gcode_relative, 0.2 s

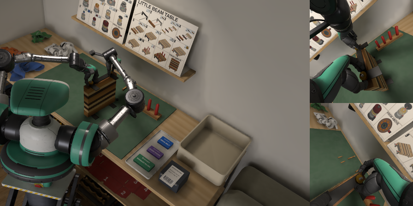R 657 -132 1082, 0 0 -100, 100 5 0, 36, tips 15 21 125, 24 72 125, 6 72 125, -10 40 67, -22 39 60. L 526 -57 1082, 1 0 -100, -92 38 -1, 35, tips 15 -22 124, 24 -72 125, 7 -72 125, -10 -40 66, -22 -40 59. Base. Camera -799 -521 2232, 74 5 -67, 19 -97 14

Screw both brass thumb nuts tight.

T1 G91 G1 X-0.2 Y-0.4 Z-0.1 A0.0 B0.0 C0.0 S37.3
T1 M100 (index) 0.0 1.4 0.5
T1 M100 (middle) 0.0 1.1 0.0
T2 G91 G1 X0.9 Y0.7 Z-0.2 A0.0 B0.0 C0.0 S37.2
